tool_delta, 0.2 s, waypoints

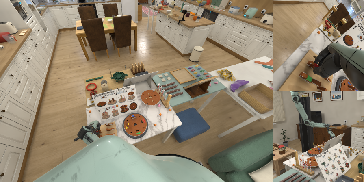R -352 963 328, 20 98 -8, -28 14 95, 8, tips 20 39 149, 31 66 150, 8 65 150, -14 48 79. Base. Head 54 50. Camera 1039, 0 77 64, 100 0 0

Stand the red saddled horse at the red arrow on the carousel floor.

R493496475499500496492t502527490i497487495m499492494r500500496 B500500500
